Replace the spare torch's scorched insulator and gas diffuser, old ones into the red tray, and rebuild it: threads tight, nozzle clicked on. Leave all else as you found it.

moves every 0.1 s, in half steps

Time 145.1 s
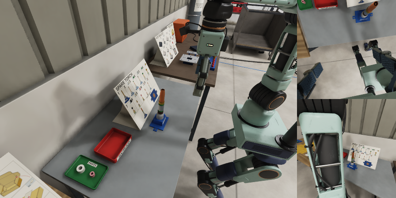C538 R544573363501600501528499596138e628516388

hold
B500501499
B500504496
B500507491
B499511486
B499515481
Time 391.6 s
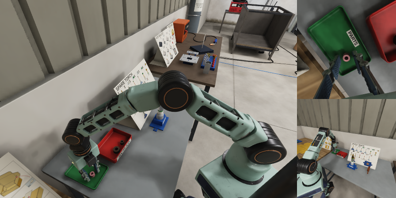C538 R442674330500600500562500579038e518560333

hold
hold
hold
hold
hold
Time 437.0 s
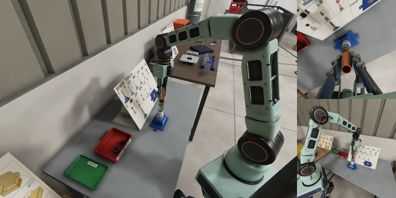C538 R522625416504600496561500579026e571524355

R502502498
R504500498
R504500498502500502500
R502500498502500504500
R502502498504500504500
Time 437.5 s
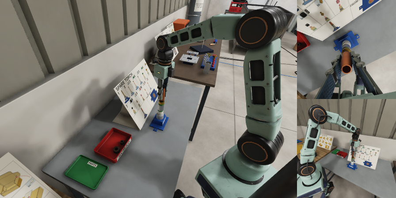C538 R522626416502600498561500579026e572523353

R502502498504500504500
R500502500502500504500
hold
R498502502
hold
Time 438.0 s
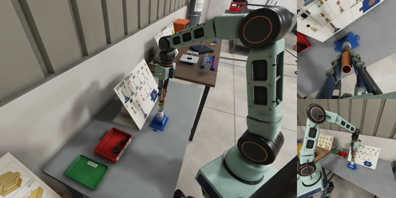C538 R522626416500600500561500579026e573522352

hold
hold
R500504500
R500508500
R500512498
R502514498
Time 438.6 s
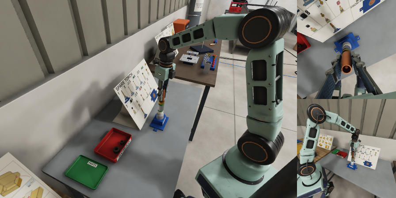C538 R522627416500600500561500579026e573523353

R502516498
R502518498
R502522498
R502524498
hold
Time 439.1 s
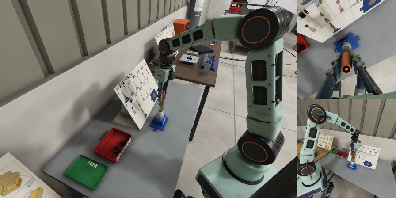C538 R522629416499600500561500579026e573523353

hold
R500512498
R500506498
R500500500
R500494500
hold
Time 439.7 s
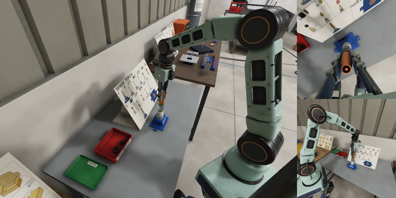C538 R522629416500600500561500579026e573523353

hold
R500498500
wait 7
R500500500500500500516
hold
hold
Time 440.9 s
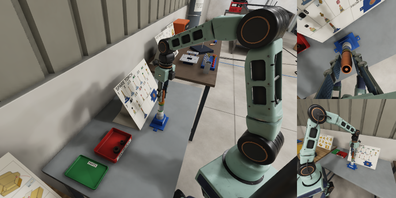C538 R522629416500600500561500579039e573523353

hold
hold
hold
R500480500
R500456498
R502432498
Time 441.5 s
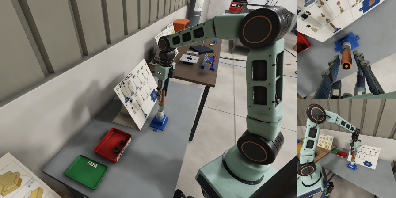C538 R522626416500600500561500579042e574522352

R502416498
R502408498
R506408490
R515422469
R524442447
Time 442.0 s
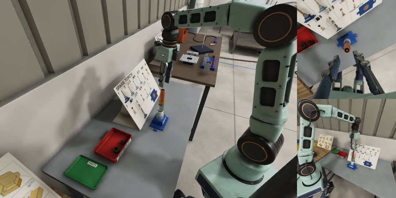C538 R524601413500600500561500579042e579519345

R531464431
R535476424
R529484437
R520490457
R509498480
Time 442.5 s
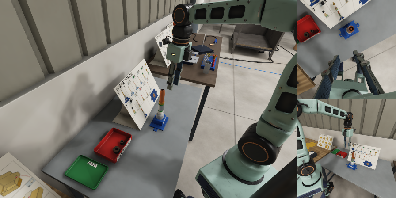C538 R531595396499600500561500579042e591516331

hold
hold
R500500500500500500500
hold
hold
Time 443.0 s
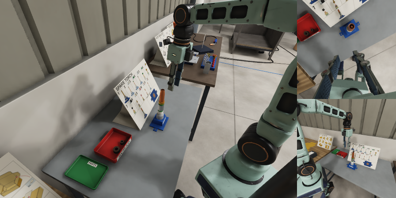C538 R532595395500600500561500579042e592516331

hold
hold
hold
hold
hold
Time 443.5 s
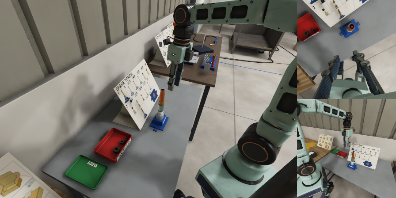C538 R531595395500600500561500579042e592516331

hold
hold
hold
hold
hold
